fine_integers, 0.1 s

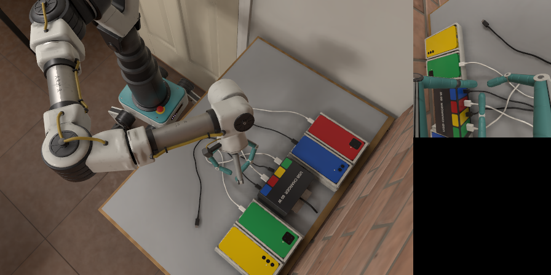R 631 -272 38, 31 -34 -89, -58 67 -46, 24, tips 0 -18 167, 16 9 168, -16 9 167. Camera 718 -477 955, -24 28 -93, 85 52 -6
63074,-27197,3761,-10152,27058,-6618,2396,0,-1788,16728,1640,915,16754,-1616,897,16722

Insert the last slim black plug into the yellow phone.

60875,-33394,3815,-8245,28057,-6936,2394,0,-1805,16736,1622,895,16741,-1557,970,16709
